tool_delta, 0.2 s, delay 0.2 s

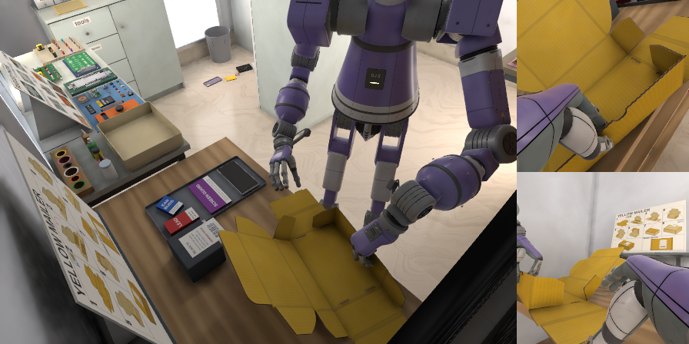R 39 840 762, 23 59 -78, -45 -64 -62, 90, tips 15 -6 124, 22 99 126, 4 99 125, -12 99 122. L 218 835 499, 16 99 5, 95 -17 25, 0, tips 15 -38 124, 21 -51 125, 5 -50 125, -12 -46 122. Base. Camera 883, -6 71 70, 100 8 0

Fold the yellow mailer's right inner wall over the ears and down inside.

R501495538500500500499t500500500i500500500m500500500r500500500 L501500503500500500500t503470485i498520490m500503499r501502499 B500500500
